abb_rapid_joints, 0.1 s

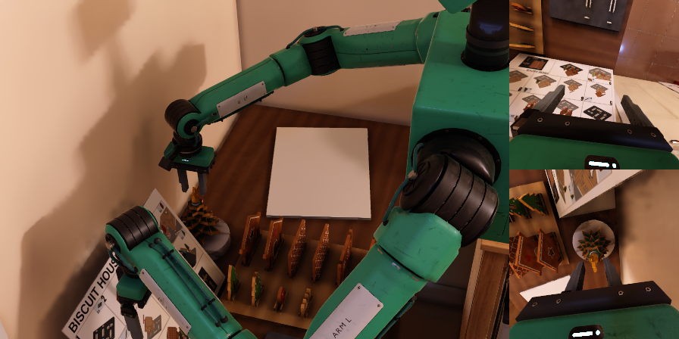R joints 67 21 -82 70 -110 82 -42, 681 -106 191, 0 0 -100, 100 2 0, 36. L joints 34 35 -24 100 46 -115 28, 584 326 271, 0 0 -100, 0 100 0, 110. Torso joints 844. Base. Camera 60 1071 1329, 28 -72 -64, -95 -32 -6
T_ROB_R: MoveAbsJ [67.0,20.6,-82.0,70.1,-110.4,82.0,-41.6], vmax, fine, tool0;
T_ROB_R: g_MoveTo 36.4;
T_ROB_L: MoveAbsJ [33.7,34.5,-23.7,99.5,46.3,-115.3,27.7], vmax, fine, tool0;
T_ROB_L: g_MoveTo 110.0;
Set_torso [844.3];
Set_base [0.0,0.0,0.0];

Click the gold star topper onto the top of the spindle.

T_ROB_R: MoveAbsJ [69.1,21.5,-81.1,72.5,-109.0,84.7,-40.6], vmax, fine, tool0;
T_ROB_L: MoveAbsJ [33.7,34.6,-23.7,99.6,46.3,-115.2,27.7], vmax, fine, tool0;
Set_base [0.0,-0.1,0.0];
